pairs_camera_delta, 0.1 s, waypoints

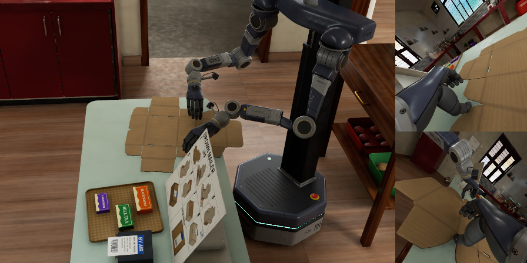R 3 -76 2227, -1 97 23, 8 23 -97, 52, tips 10 15 124, 21 82 126, 4 83 125, -12 83 122, -28 84 110. L -23 73 2028, -37 86 36, 74 4 67, 54, tips 17 -13 124, 21 -82 125, 4 -83 125, -12 -83 122, -28 -84 110. Base. Camera 2054, 4 -80 -60

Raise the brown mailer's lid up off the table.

R: position x=+25 y=-6 z=+12 rotation rx=-0.2 ry=-4.2 rz=-3.9 grip=+7 thumb thumb_x=+7 thumb_y=-7 thumb_z=+0 index index_x=+0 index_y=+0 index_z=+0 middle middle_x=+0 middle_y=-1 middle_z=+0 ring ring_x=+0 ring_y=+0 ring_z=+0 | L: position x=+39 y=-2 z=+10 rotation rx=+0.1 ry=-1.5 rz=-1.3 grip=+7 thumb thumb_x=-2 thumb_y=+8 thumb_z=+1 index index_x=+0 index_y=+0 index_z=+0 middle middle_x=+0 middle_y=+1 middle_z=-1 ring ring_x=+0 ring_y=+0 ring_z=+0 | base forward=+0 left=+0 turn_left=+0.0
